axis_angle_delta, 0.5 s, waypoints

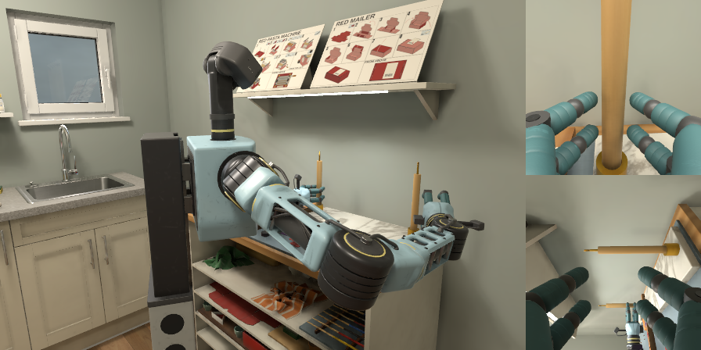R 570 -178 1089, 56 83 0, 0 0 -100, 45, tips 19 -31 131, 19 31 131, -19 31 131, -19 -31 131. L 505 400 1001, 93 36 0, 36 -93 2, 29, tips 19 23 130, 19 -22 131, -19 -23 131, -19 22 131. Base. Camera -85 -911 1368, 25 95 -20, 96 -26 -2

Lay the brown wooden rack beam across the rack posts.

right position: 0.0 0.0 0.0; gripper: 4.6; thumb: 0.0 0.0 0.0; index: 0.0 0.0 0.0; middle: 0.0 0.0 0.0; ring: 0.0 0.0 0.0
left position: -2.0 -0.6 0.0; rotation: -0.68 0.46 -0.57 2.2; gripper: 3.3; thumb: 0.0 0.2 0.1; index: 0.0 -0.2 0.0; middle: 0.0 -0.2 0.0; ring: 0.0 0.3 0.0
base: 0.0 0.0 0.0
